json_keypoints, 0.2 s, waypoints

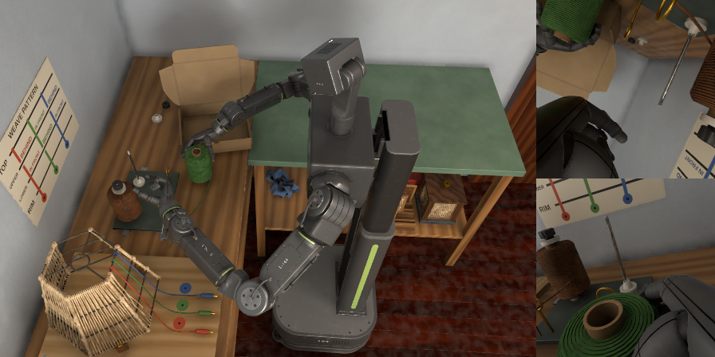R 508 -153 105, 12 82 -56, 99 -15 0, 81, tips 13 -17 100, 18 92 103, 4 92 105, -11 92 101, -24 88 85. L 624 62 227, 90 -30 31, 22 94 26, 38, tips 12 -5 105, 12 -74 106, 5 -36 63, -8 -34 55, -18 -33 50. Base. Camera 182 884 1358, 4 -61 -79, -100 -7 0
{"right": {"points": [492.9, -251.8, 172.4, 457.9, -145.9, 105.3, 557.4, -160.8, 105.2], "thumb": [12.5, -17.3, 99.8], "index": [17.7, 91.9, 103.0], "middle": [3.5, 91.6, 104.6], "ring": [-10.6, 92.3, 100.7], "little": [-23.8, 87.9, 85.3]}, "left": {"points": [516.0, 97.9, 189.5, 630.7, 88.9, 234.3, 617.7, 34.6, 219.2], "thumb": [12.4, -4.6, 104.6], "index": [12.3, -73.7, 105.7], "middle": [5.5, -36.3, 62.6], "ring": [-8.4, -33.9, 55.4], "little": [-18.2, -32.5, 49.5]}, "base": [0.0, 0.0, 0.000]}

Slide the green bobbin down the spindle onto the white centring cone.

{"right": {"points": [492.9, -250.3, 171.6, 457.9, -144.5, 104.5, 557.3, -159.4, 104.5], "thumb": [12.6, -16.3, 99.8], "index": [17.7, 90.9, 103.0], "middle": [3.5, 85.6, 105.6], "ring": [-10.6, 88.3, 101.8], "little": [-23.8, 86.0, 86.5]}, "left": {"points": [515.8, 97.9, 189.6, 630.5, 88.8, 234.3, 617.6, 34.7, 219.3], "thumb": [12.4, -4.7, 104.6], "index": [12.2, -73.9, 105.7], "middle": [5.5, -36.4, 61.9], "ring": [-8.5, -34.0, 54.7], "little": [-17.6, -32.5, 49.5]}, "base": [-0.2, 0.1, 0.000]}
